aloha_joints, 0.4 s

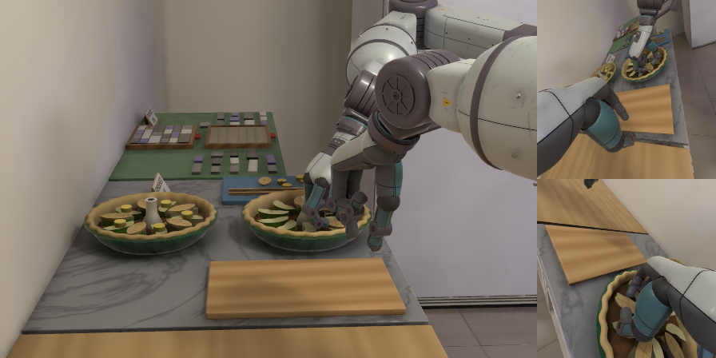R joints 143 57 -115 130 62 -49 51, 636 -120 38, 0 0 -100, 83 56 0, 13, tips 25 33 133, 26 78 135, 9 54 84. L joints 146 65 -104 122 104 -52 -7, 637 180 146, 0 0 -100, -49 87 0, 14, tips 21 -34 153, 23 -83 155, 8 -54 93. Torso joints 290. Camera 825 1078 513, -6 -95 -30, -100 6 0
[2.545, 1.143, -1.819, 2.121, 1.809, -0.915, -0.126, 0.12, 0.021, -0.034, 0.153, 0.023, -0.083, 0.155, 0.008, -0.054, 0.093, 2.490, 0.993, -2.005, 2.264, 1.078, -0.855, 0.884, 0.11, 0.025, 0.033, 0.133, 0.026, 0.078, 0.135, 0.009, 0.054, 0.084, 0.290]

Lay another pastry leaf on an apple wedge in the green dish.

[2.545, 1.143, -1.819, 2.121, 1.809, -0.915, -0.126, 0.12, 0.021, -0.034, 0.153, 0.023, -0.083, 0.155, 0.008, -0.054, 0.093, 2.494, 0.993, -2.003, 2.265, 1.085, -0.857, 0.881, 0.18, 0.024, 0.029, 0.133, 0.025, 0.086, 0.135, 0.009, 0.054, 0.091, 0.290]
